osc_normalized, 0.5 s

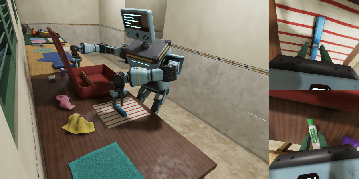R 328 -680 60, -1 13 -99, 100 5 0, 28. L 550 100 50, -1 -1 -100, -94 35 0, 40. Base. Camera 1250 728 654, -73 -52 -45, -60 79 6

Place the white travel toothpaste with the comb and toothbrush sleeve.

[0.020, 0.240, 0.583, -0.001, -0.005, 0.010, 0.53, 0.034, 0.141, 0.362, -0.027, 0.013, 0.040, 0.27, 0.000, 0.000, 0.000]
